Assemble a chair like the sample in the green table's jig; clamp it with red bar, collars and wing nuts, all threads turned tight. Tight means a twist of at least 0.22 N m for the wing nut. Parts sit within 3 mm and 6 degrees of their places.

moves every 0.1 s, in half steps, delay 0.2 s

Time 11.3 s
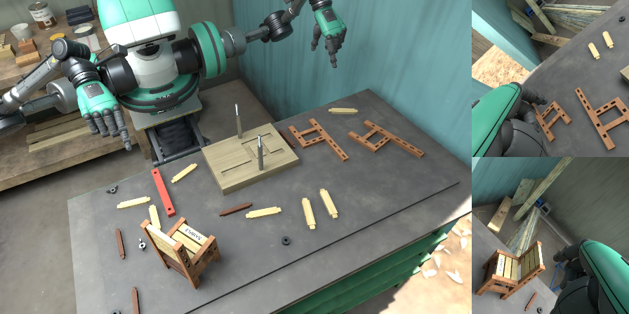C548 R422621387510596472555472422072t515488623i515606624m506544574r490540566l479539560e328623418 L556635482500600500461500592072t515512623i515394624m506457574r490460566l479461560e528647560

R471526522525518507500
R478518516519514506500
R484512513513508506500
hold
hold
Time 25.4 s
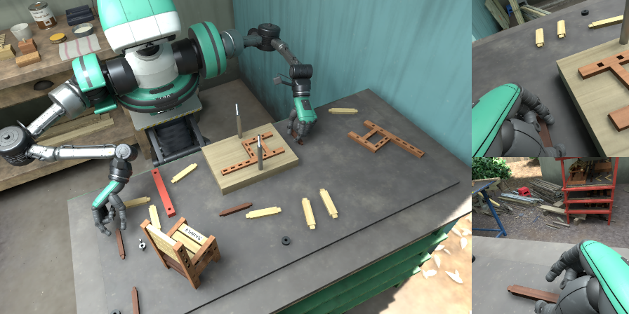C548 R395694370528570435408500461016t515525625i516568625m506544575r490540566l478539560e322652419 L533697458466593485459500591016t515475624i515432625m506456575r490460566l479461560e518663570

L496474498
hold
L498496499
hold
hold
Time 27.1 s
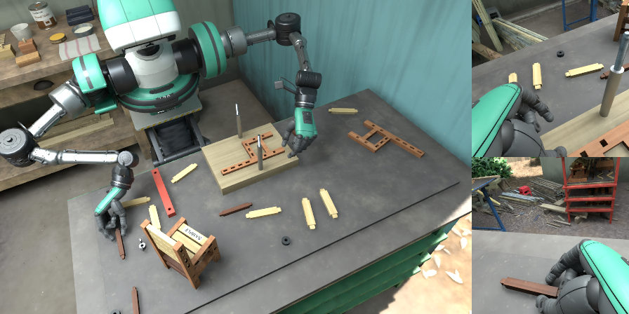C548 R394701369528570435408500460007t516532625i515565625m506543574r490540566l478539560e322654419 L522682425455589490476499597022t515479624i515427625m506456575r490460566l479461560e536640539

Rt499506499i501495500 L461534385498504504500e487470374
Rt499504498i500496499 L463534388497502501500
R498500499t499511496i501489496m500500497r500500498l501501498 L465532395497502501500
R500482500t500517493i502483493r500500497 L472526418497502501500
R505458504501496503500t501519493i503483493m500500497l501500497 L483518445
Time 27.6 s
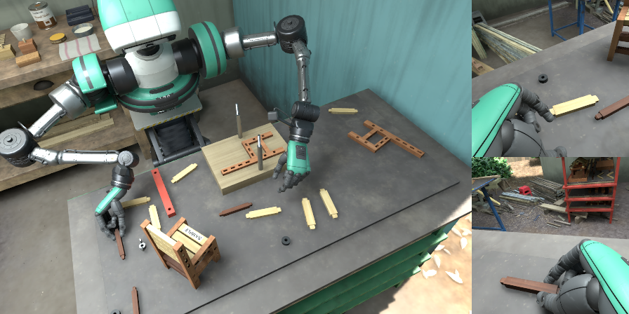C548 R394701370528570435408500460001t517536625i516561626m506543574r490540566l478539560e322654419 L513687399452587492482499598022t515479624i515427625m506456575r490460566l479461560e535631507

R524440515504482511500t501517494i502486495m500500497r500500497l501500497 L491508474
R547434527508464521500t501510497i502491497m500500497r500500497e508468491
R567436536510450528500t500508497i501493498m500500497r500500497l500500498e517464486
R577438540511442531500m500500497r500500497l500500498 L502500501500500500500
R578440540512440533500m500500497l500500498
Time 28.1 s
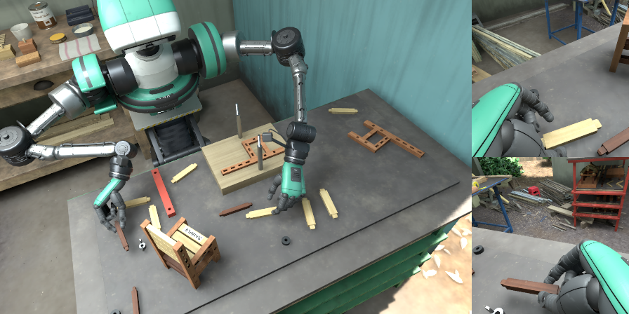C548 R399691372531575441414495449000t516537624i516560625m507544570r490540562l479539556e322650418 L507692384451587492484500599022t515479624i515427625m506456575r490460566l479461560e531633494

R578442540514440534500t501510497i501491497m500500497r500501497l500501498
R580442541514438534500t502511497i502489497m500500497l500501498
R583440540512438533500t502513496i502487496m500500497e541456481
R583440540512438533500t502515495i503485495m500501498r500501499l500501499
R582442542514440534500t502517494i503484494m500501498l500501499
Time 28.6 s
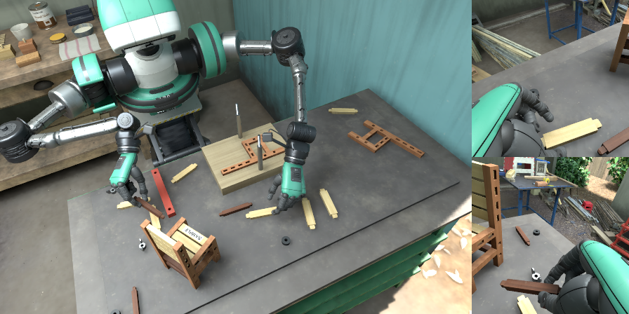C548 R419677383531589467454484412000t516537624i516560625m507544565r490541558l479540553e330642414 L507692384451587492484500599022t515479624i515427625m506456575r490460566l479461560e531633494

R582442542514440532500t502518493i503482493r499501499
R584444543512438532500r499501499 L500498500
R586448544508438532500e576456491
R585454546502438531500r500501499
R586472548493438527500
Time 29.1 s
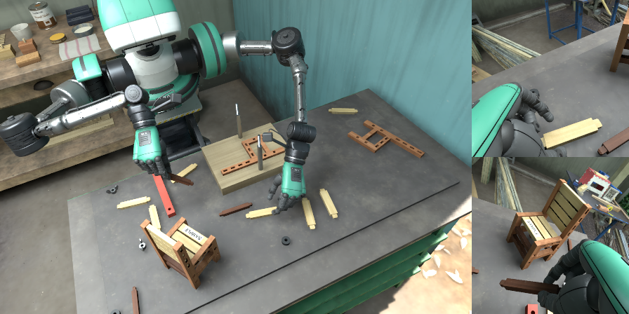C548 R439662395514599492510490401000t516538624i516560625m507545563r490542556l478542551e346632409 L507692384451587492484500599022t515479624i515427625m506456575r490460566l479461560e531633494

R585490550482438523500
R583504551472438519500
R580512552468438514500e557490505
R580516552467440512500e553488508
R577518553465440511500
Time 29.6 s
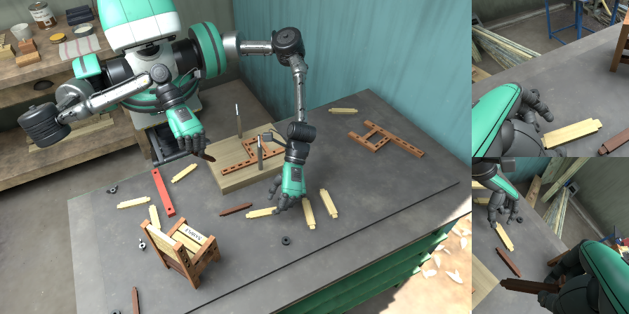C548 R458656405496599488557492419000t516538624i516560625m507545562r490543556l478542551e365625409 L508692384451587492484500599022t515479624i515427625m506456575r490460566l479461560e531633494

R578518551465438511500
R578518551467438512500
R576518550467440512500
R574518550467440512500e546498514
R574518550467438512500e544498515
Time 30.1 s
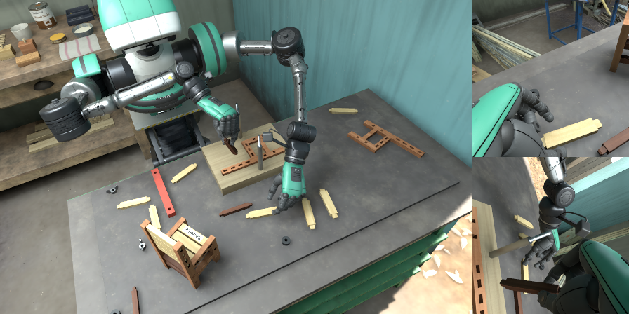C548 R481660418500590456594484469000t516538624i516560625m507545562r490543556l478542551e379623411 L508692384451587492484500599022t515479624i515427625m506456575r490460566l479461560e531633494

R573518547467440512500e543498516
R569518543469444511500
R558518536473452508500
R535530524482468505500
R516538509492484503500
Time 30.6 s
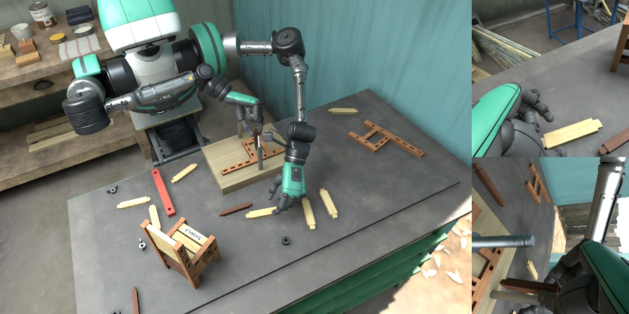C548 R500664430519575437597495524000t516538624i516560625m507545562r490543556l478542551e392622416 L508692384451587492484500599022t515479624i515427625m506456575r490460566l479461560e531633494

R504530502t502515495i502485495
Rt501509497i501490497
Rt501507498i501492498
Ri501492497
hold
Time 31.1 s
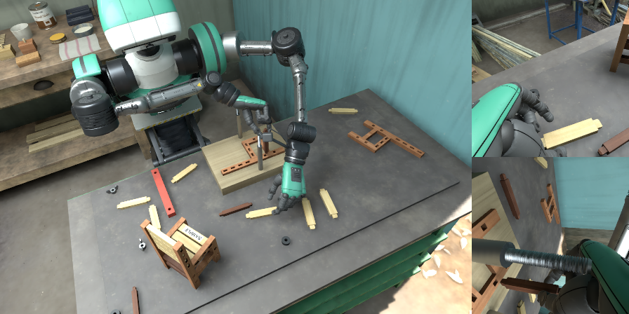C548 R506671433527571435592501538000t516538624i515560625m507545562r490543556l478542551e396625416 L507692384451587492484500599022t515479624i515427625m506456575r490460566l479461560e531633494

hold
R497502497501498498500 L500500500
R493504495503496497500
R492504494505494498500
R492502492505494498500
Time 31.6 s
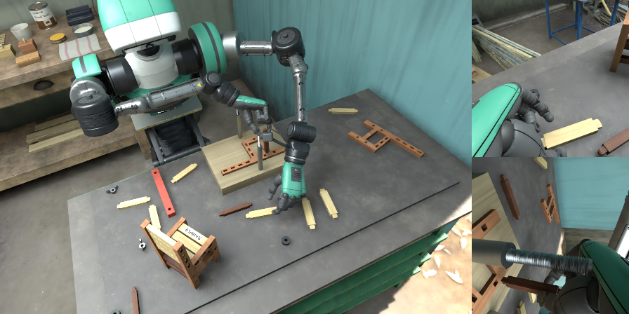C548 R506671433527571435592500539001t517537625i516560625m507545562r490543556l478542551e395626416 L508692384451587492484500599022t515479624i515427625m506456575r490460566l479461560e531633494

hold
hold
hold
hold
hold
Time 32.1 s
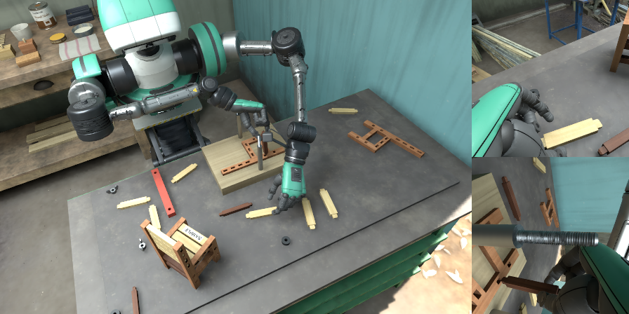C548 R504672432531572438591497542001t517537625i516560625m507545562r490543556l478542551e392627414 L508692384451587492484500599022t515479624i515427625m506456575r490460566l479461560e531633494

R499500502498502504500
R501500503497504507500
R503502503497504507500
R502502501
R500504500
R498506499
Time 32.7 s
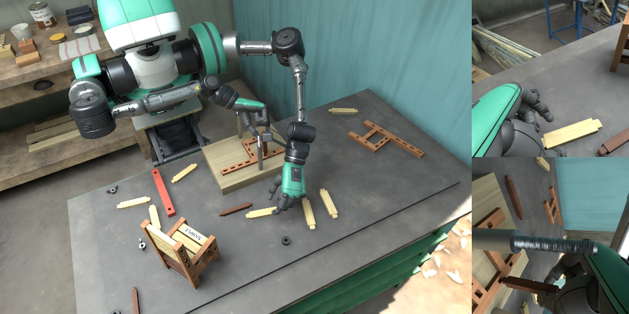C548 R505672432527573437592501540001t517537625i516560625m507545562r490543556l478542551e394626415 L508692384451587492484500599022t515479624i515427625m506456575r490460566l479461560e531633494

R500510500
R500510500
R500510500
R499510502
R499508502e503494503
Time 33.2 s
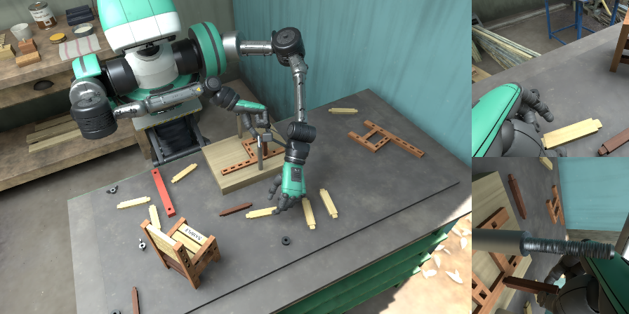C548 R505674432526573436592502540001t517537625i516560625m507545562r490543556l478542551e394627415 L508692384451587492484500599022t515479624i515427625m506456575r490460566l479461560e531633494

Re499492502
hold
hold
Rt501509497i501491497
Rt501505499i501495499 L500488500
